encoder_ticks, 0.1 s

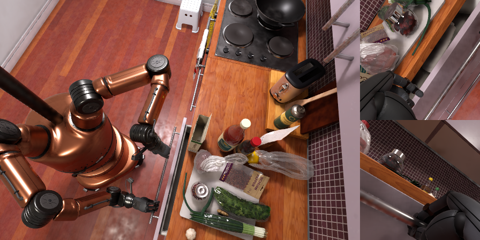R joints -7 90 13 86 -35 -69 -3, 538 213 807, 46 72 -52, 58 20 79, 0, tips 11 34 103, 17 38 103, 4 36 103, -10 41 100. L joints 87 64 97 135 -104 91 86, 362 326 928, -18 -13 -97, -76 -62 22, 50, tips 9 11 102, 12 -67 105, 5 -37 62, -8 -34 56. Torso joints 94. Camera 549 261 1833, -29 24 -93, 52 85 6
1968,3075,2192,3022,1655,1266,2009,0,11,34,103,17,38,103,4,36,103,-10,41,100,3038,2780,3155,3579,861,3083,3028,50,9,11,102,12,-67,105,5,-37,62,-8,-34,56,94

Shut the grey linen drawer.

1937,3101,2203,2923,1670,1331,2026,0,18,69,81,15,22,94,4,30,99,-10,40,100,3039,2780,3157,3581,861,3083,3030,50,8,11,103,12,-67,105,5,-37,63,-8,-34,56,94
